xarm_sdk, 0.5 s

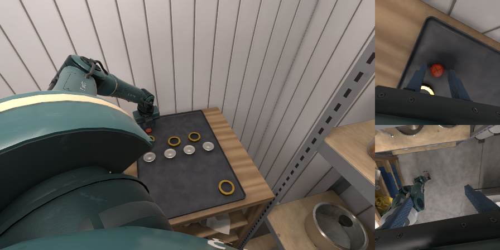R 113 -427 437, 0 0 -100, -34 -94 0, 110. L 350 688 38, 6 26 -97, 97 -23 0, 46. Base. Head 50 42. Camera 83 64 634, 48 57 -67, 77 -64 0
right.set_servo_cartesian([112.7, -427.1, 437.2, 180.0, 0.1, -19.6])
right.set_gripper_position(850)
left.set_servo_cartesian([350.3, 688.4, 38.0, -179.8, -15.2, 76.5])
left.set_gripper_position(355)
base.move(0.0, 0.0, 0.0)
head.move(50.0, 41.9)

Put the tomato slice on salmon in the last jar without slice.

right.set_servo_cartesian([112.7, -426.9, 437.0, 180.0, 0.1, -19.6])
left.set_servo_cartesian([350.6, 688.6, 19.9, -179.8, -15.2, 76.5])
left.set_gripper_position(324)
base.move(-0.1, 0.1, 0.0)
head.move(49.9, 41.9)
